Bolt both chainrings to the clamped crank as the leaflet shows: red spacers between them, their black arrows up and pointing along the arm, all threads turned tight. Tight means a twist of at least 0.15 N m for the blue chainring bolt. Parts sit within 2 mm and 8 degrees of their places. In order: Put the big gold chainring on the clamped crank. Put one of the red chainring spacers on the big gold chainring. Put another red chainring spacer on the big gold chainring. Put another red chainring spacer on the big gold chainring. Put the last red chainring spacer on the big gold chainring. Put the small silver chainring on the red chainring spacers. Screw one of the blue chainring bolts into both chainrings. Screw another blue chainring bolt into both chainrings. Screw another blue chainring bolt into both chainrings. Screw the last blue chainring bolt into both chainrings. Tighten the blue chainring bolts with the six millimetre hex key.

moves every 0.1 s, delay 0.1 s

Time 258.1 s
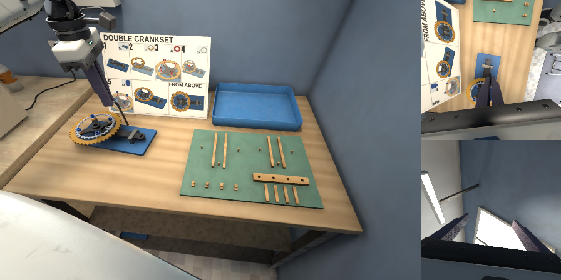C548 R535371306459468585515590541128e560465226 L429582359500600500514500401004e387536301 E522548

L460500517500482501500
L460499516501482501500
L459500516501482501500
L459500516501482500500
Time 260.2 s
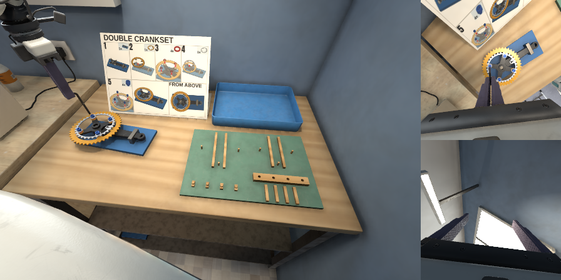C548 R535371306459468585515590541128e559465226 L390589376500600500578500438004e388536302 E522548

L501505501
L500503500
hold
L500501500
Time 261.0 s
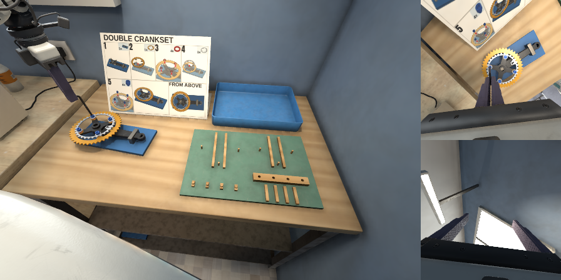C548 R535371306459468585515590541128e559465226 L390592376500600500578500438004e388537302 E522548

L499500501500504501500
L499501501500508501500
L499501501500509500500
L499500501500509500500
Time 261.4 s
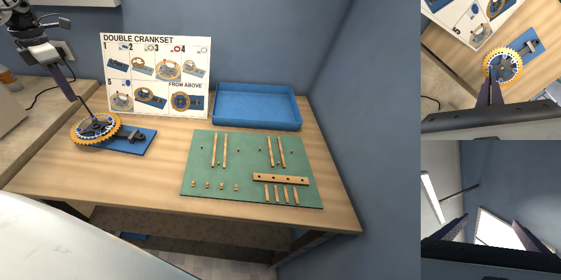C548 R535371306459468585515590541128e559465226 L390592377499600500573501432004e388537303 E522548

L498500501500509500500
L498500502500510500500
L498500501500508500500
L499500501501505500500
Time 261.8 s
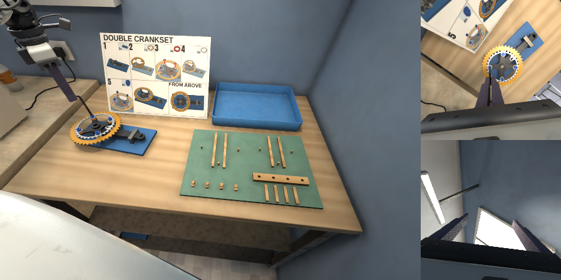C548 R535371306459468585515590541128e559465226 L389592377499600499565500424005e389536303 E522548

L499500501501504500500
L499500501501505500500
L498500501501505500500
L498500501500504499500
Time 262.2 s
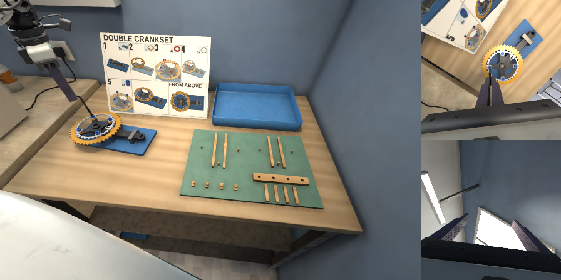C548 R535371306459468585515590541128e559465226 L389592377499600500561500421005e389536304 E522548

L499500500500504499500
L499500500501505500500
L498500501501505500500
L500500500500499500500
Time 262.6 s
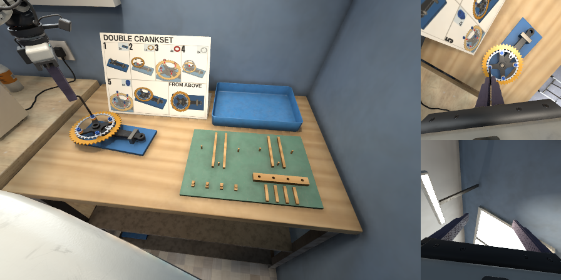C548 R535371306459468585515590541128e559465226 L389592378499600500557500418005e389536304 E522548

hold
hold
hold
hold
L500500499500496500500
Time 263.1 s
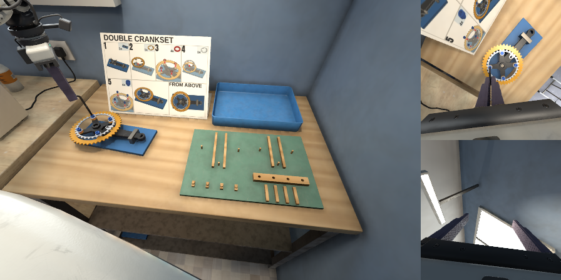C548 R535371306459468585515590541128e559465226 L389592378499600500558500419004e389536304 E522548

L500500498500492500500
L500498498500493500500
L499495499
L499493499
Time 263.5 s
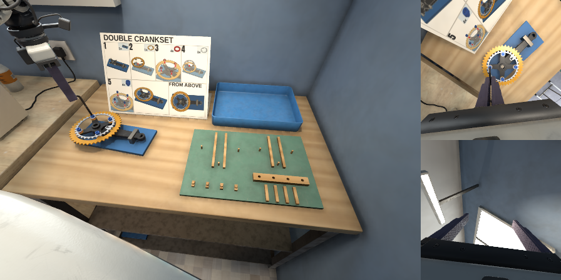C548 R535371306459468585515590541128e559465226 L390591377500600500565500424004e388537303 E522548

L500491499
L504490495500499500500
L508490487500498500500
L515493474500495500500
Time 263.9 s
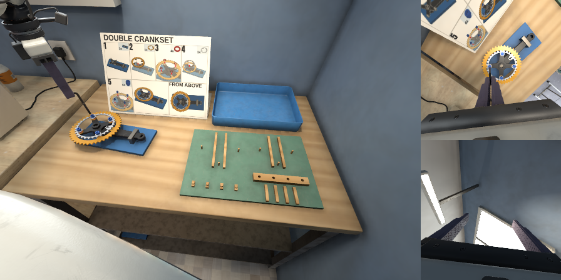C548 R535371306459468585515590541128e559465226 L390588376499600500566500425004e388536303 E522548

L521497463500493499500
L523500459499493499500
L522501462499493499500
L517503472499494499500
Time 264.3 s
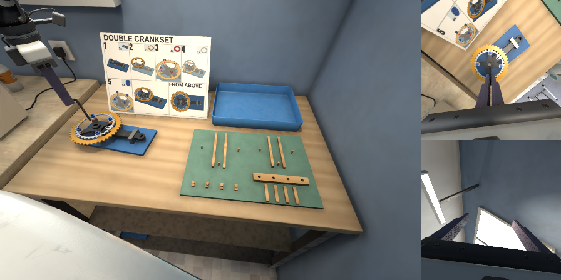C548 R535371306459468585515590541128e559465226 L398586362499600501572502431004e379537291 E522548

L510505483
L504504492499499499500
L501502498499499499500
hold
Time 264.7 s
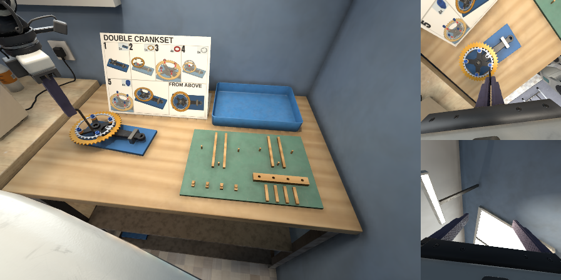C548 R535371306459468585515590541128e559465226 L403587353499600500576501435004e376538285 E522548

hold
hold
L502503502
L504506504
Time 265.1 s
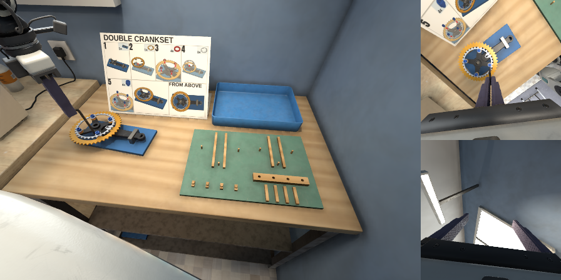C548 R535371306459468585515590541128e559465226 L403588353500600500576500435004e376538286 E522548

L503506504501501500500
L501505502
L500504500
L500503500
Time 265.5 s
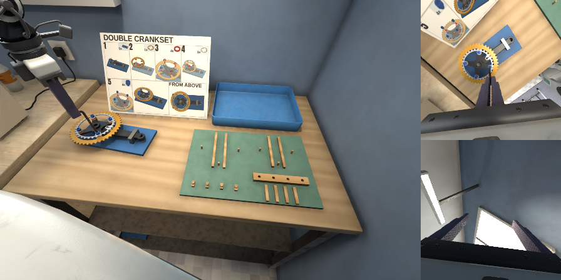C548 R535371306459468585515590541128e559465226 L404590354500600500576500435004e376538286 E522548

L500502500
L500502500
L500502500
L500502500
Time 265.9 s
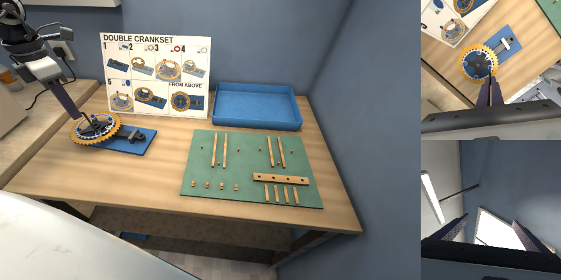C548 R535371306459468585515590541128e559465226 L404591355500600500576500435004e376538286 E522548

hold
hold
hold
L500500500500503500500
L499500501500507500500
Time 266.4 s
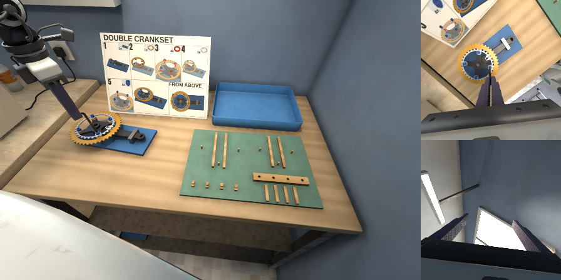C548 R535371306459468585515590541128e559465226 L404592355500600500576500435004e376538286 E522548

L499500501500509500500
L499500501500509500500
L499500502500510500500
L499500502500510500500
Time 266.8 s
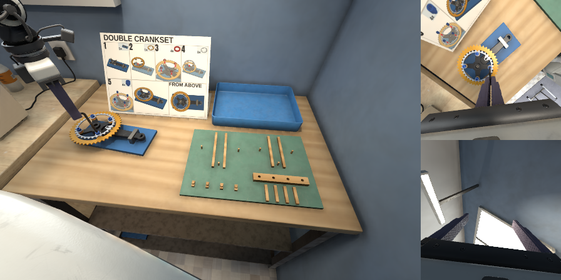C548 R535371306459468585515590541128e559465226 L404592355500600500568500427005e376538286 E522548

L499500502500510500500
L499501501500510500500
L499501501501508500500
L499501501501506500500
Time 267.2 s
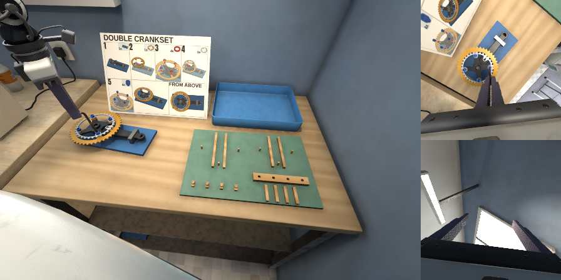C548 R535371306459468585515590541128e559465226 L403592356499600500557500418005e377538287 E522548

L499501501500505500500
L500500500500499500500
hold
hold
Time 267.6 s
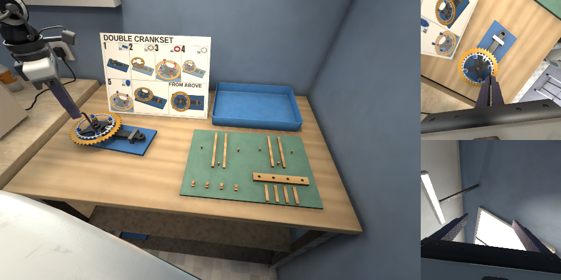C548 R535371306459468585515590541128e559465226 L403592356499600500555500416005e377538287 E522548

hold
hold
L500500499500496500500
L500500498500492500500
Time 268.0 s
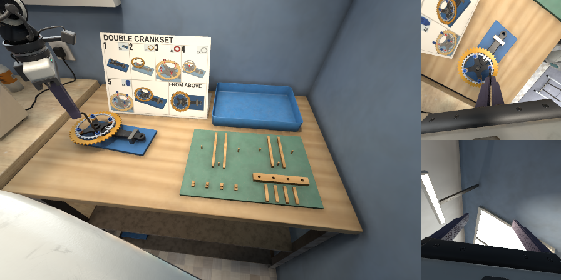C548 R535371306459468585515590541128e559465226 L403592356499600500556501417004e377538287 E522548

L500498499500494500500
L500496499
L500493500
L499491500
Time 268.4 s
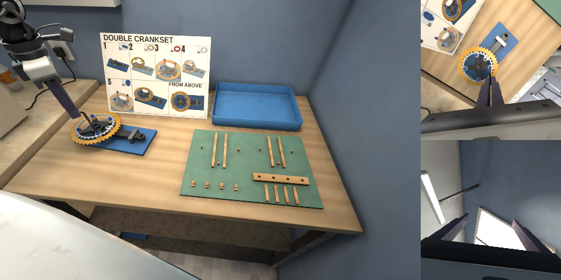C548 R535371306459468585515590541128e559465226 L403591355499600500562501421004e377538287 E522548

L497490501500499500500
L491490501
L480493503
L469498505500499500500
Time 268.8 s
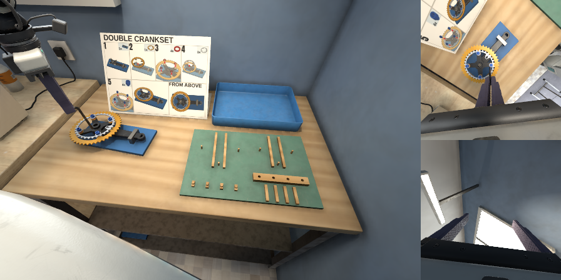C548 R535371306459468585515590541128e559465226 L400586356499600500562501422004e377538287 E522548

L466500505500498500500
L469501505
L478502504
L488504502
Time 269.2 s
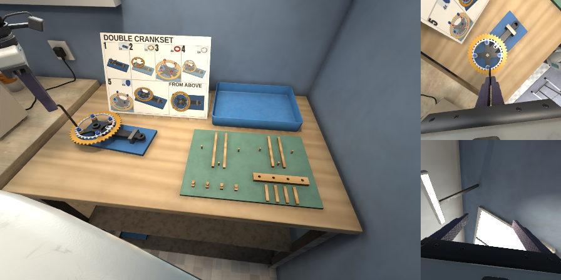C548 R535371306459468585515590541128e559465226 L386586358500600500564500423004e376538286 E522548

L495503501
L498502500
hold
hold
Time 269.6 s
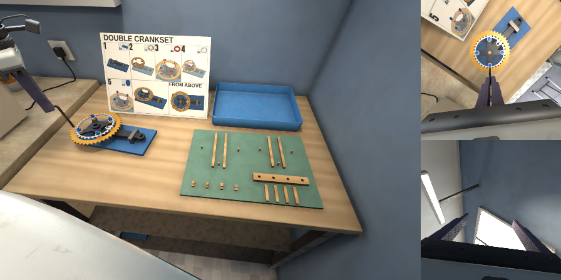C548 R535371306459468585515590541128e559465226 L384588358499600500564501423004e376538286 E522548

hold
L503502502
L504505504
L503506503
L502506501500500499500
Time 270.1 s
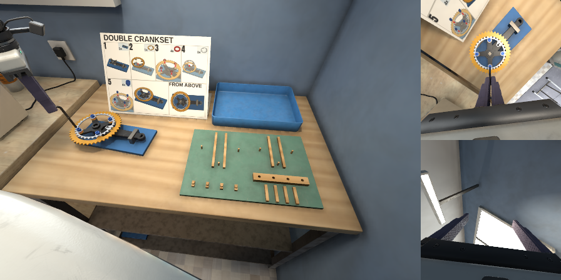C548 R535371306459468585515590541128e559465226 L385589359499600500564501423004e377538286 E522548

L501504500
L500503500
hold
L500502500
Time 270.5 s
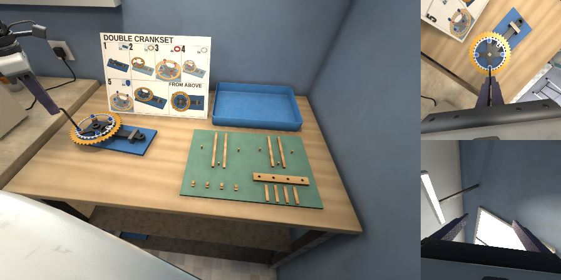C548 R535371306459468585515590541128e559465226 L386591359500600500564500423004e376538286 E522548

L500503500
hold
L500504501
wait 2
L500500500
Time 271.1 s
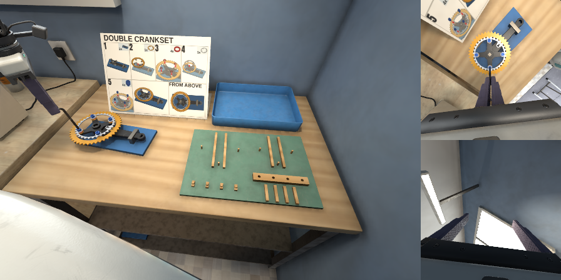C548 R535371306459468585515590541128e559465226 L385591360500600500564500423004e376538287 E522548

L500496500
L498493499
L497492497
L497494497
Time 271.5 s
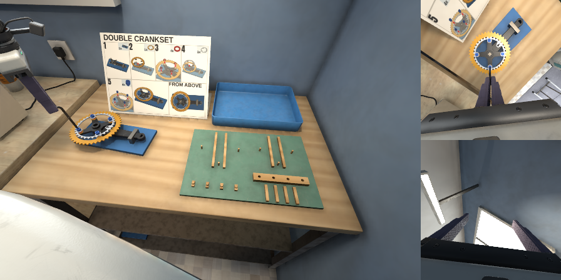C548 R535371306459468585515590541128e559465226 L385589359500600500564500423004e376538286 E522548

L498496499
hold
hold
hold
L502504501499501501500
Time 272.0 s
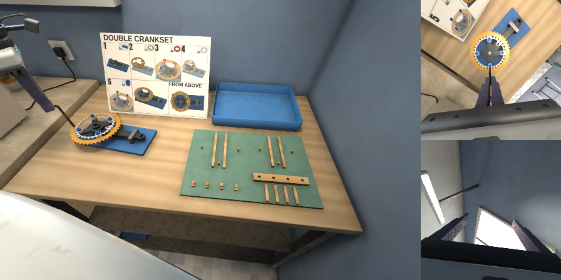C548 R535371306459468585515590541128e559465226 L384587358500600500564500423004e376538286 E522548

L503507503
L503507503500501500500
L502505501
L500504500
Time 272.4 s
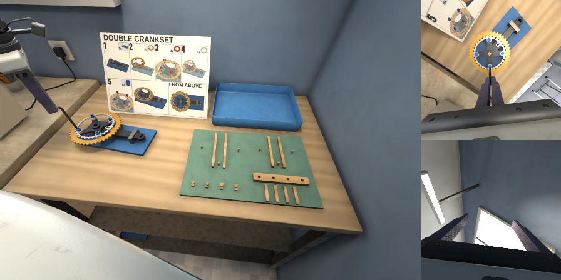C548 R535371306459468585515590541128e559465226 L385590359499600499563500422004e377538287 E522548

hold
L500502500
L500502500
L500503500
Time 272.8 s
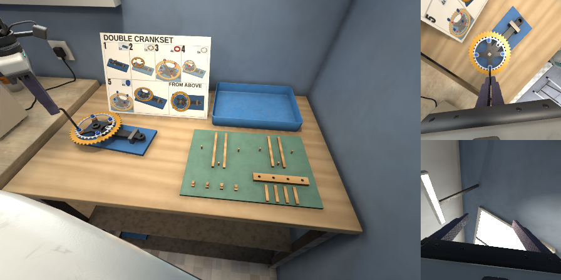C548 R535371306459468585515590541128e559465226 L385591360500600500563500422004e377538287 E522548

hold
hold
hold
L500500500500504500500
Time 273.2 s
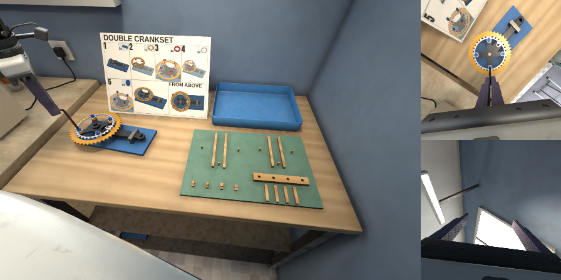C548 R535371306459468585515590541128e559465226 L385592360500600500563500422004e377538286 E522548

L499501501500508500500
L499501501499509500500
L499501501499509500500
L499501501500510500500
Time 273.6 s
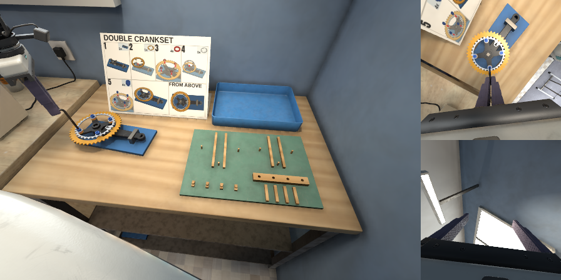C548 R535371306459468585515590541128e559465226 L385592360500600499555499416005e377538287 E522548

L500500500500500500500
hold
hold
hold
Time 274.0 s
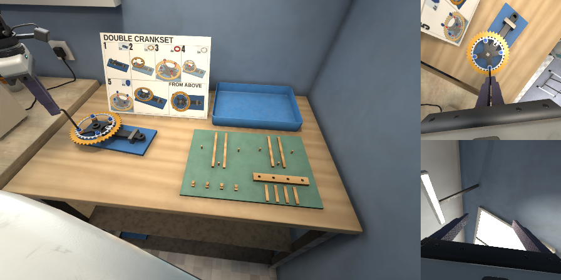C548 R535371306459468585515590541128e559465226 L385592360500600499553499415004e377538287 E522548

hold
L500500500500495500500
L500500499500491500500
L500498499500493500500
L499495500
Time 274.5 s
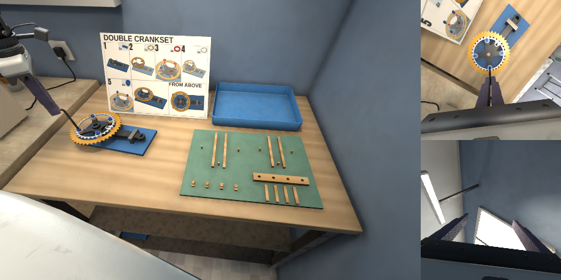C548 R535371306459468585515590541128e559465226 L385592360500600499559499419004e377538287 E522548

L499493500
L501492501
L506490503500499500500
L511490506500497500500
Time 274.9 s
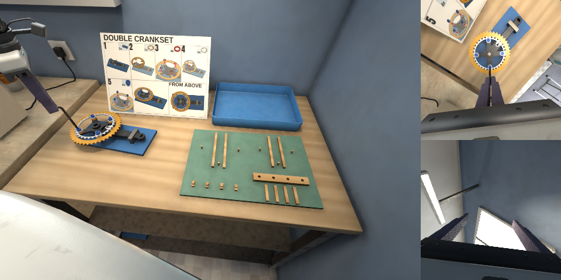C548 R535371306459468585515590541128e559465226 L385589360500600499561499421004e377538288 E522548

L523493512500493500500
L534498519500490500500
L538500521501490501500
L535501519501491501500
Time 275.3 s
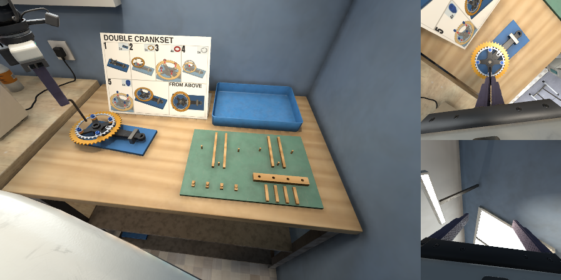C548 R535371306459468585515590541128e559465226 L393586364500600499567499426004e382538295 E522548

L525502513501493500500
L515504508501496499500
L507504504500498499500
hold
